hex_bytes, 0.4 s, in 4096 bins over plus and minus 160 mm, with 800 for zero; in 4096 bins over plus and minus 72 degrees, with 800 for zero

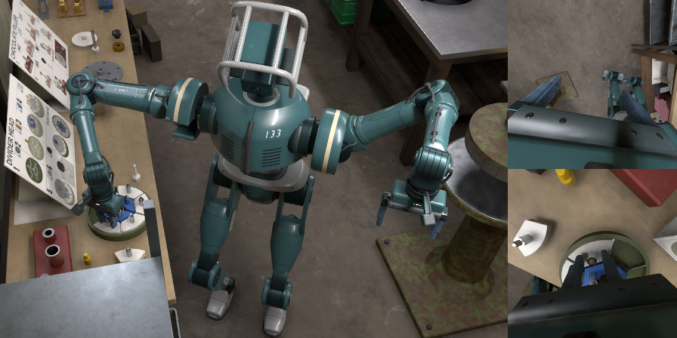R -380 1369 1045, 0 100 0, -90 0 44, 33. L 393 1011 780, 0 100 0, -96 0 28, 110. Base. Camera 1426, 3 73 68, 100 -4 0

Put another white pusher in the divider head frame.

8267FE6618007FF838B31800800800800800800000800800800
